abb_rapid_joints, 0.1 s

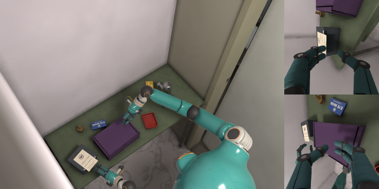R joints 63 24 -20 75 69 -85 126, 581 -19 137, 12 64 -76, 7 -77 -63, 14, tips 0 -17 146, 12 15 146, -12 15 147. L joints 11 30 -16 128 -9 -68 43, 495 267 76, 88 11 -47, -46 -6 -88, 30, tips 0 24 145, 12 -22 146, -12 -23 147. Torso joints 471. Base. Camera 13 509 1660, 34 -41 -85, -73 -68 3
T_ROB_R: MoveAbsJ [63.0,23.9,-20.0,75.4,69.1,-85.4,126.4], vmax, fine, tool0;
T_ROB_R: g_MoveTo 14.3;
T_ROB_R: Set_thumb [0.0,-16.6,145.8];
T_ROB_R: Set_index [11.5,14.6,146.5];
T_ROB_R: Set_middle [-11.5,14.9,146.5];
T_ROB_L: MoveAbsJ [11.2,30.2,-15.9,128.1,-9.5,-67.5,42.8], vmax, fine, tool0;
T_ROB_L: g_MoveTo 29.6;
T_ROB_L: Set_thumb [0.0,24.2,145.5];
T_ROB_L: Set_index [11.5,-22.5,146.3];
T_ROB_L: Set_middle [-11.5,-22.6,146.7];
Set_torso [471.3];
Set_base [0.0,0.0,0.0];

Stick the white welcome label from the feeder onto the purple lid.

T_ROB_R: MoveAbsJ [62.9,23.8,-20.1,75.3,69.1,-85.3,126.3], vmax, fine, tool0;
T_ROB_R: g_MoveTo 14.2;
T_ROB_R: Set_thumb [0.0,-16.4,146.2];
T_ROB_R: Set_index [11.5,14.3,146.7];
T_ROB_R: Set_middle [-11.5,14.7,146.9];
T_ROB_L: MoveAbsJ [15.0,30.8,-16.0,124.2,-8.0,-67.2,43.3], vmax, fine, tool0;
T_ROB_L: g_MoveTo 29.9;
T_ROB_L: Set_thumb [0.0,23.7,144.8];
T_ROB_L: Set_index [11.5,-22.1,146.7];
T_ROB_L: Set_middle [-11.5,-22.5,146.8];
Set_base [0.2,0.2,0.0];
